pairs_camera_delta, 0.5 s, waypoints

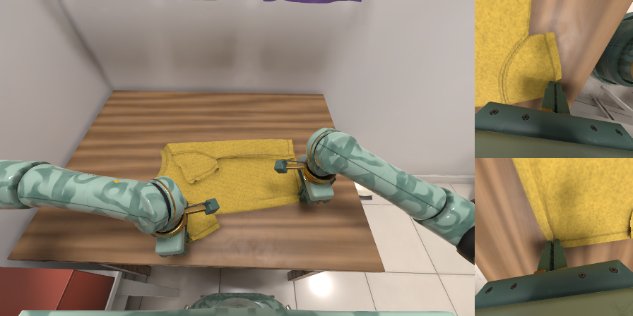R 183 106 559, 1 58 81, -9 -81 58, 4. L -131 195 491, 1 58 81, 9 81 -58, 2. Base. Head 0 54. Camera 561, 0 -58 -81

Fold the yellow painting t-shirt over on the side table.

R: position x=+0 y=-6 z=-6 rotation rx=-0.2 ry=+0.2 rz=+0.0 grip=-1 | L: position x=+0 y=-17 z=-16 rotation rx=+0.1 ry=-0.1 rz=+0.1 | base forward=+0 left=+0 turn_left=+0.0
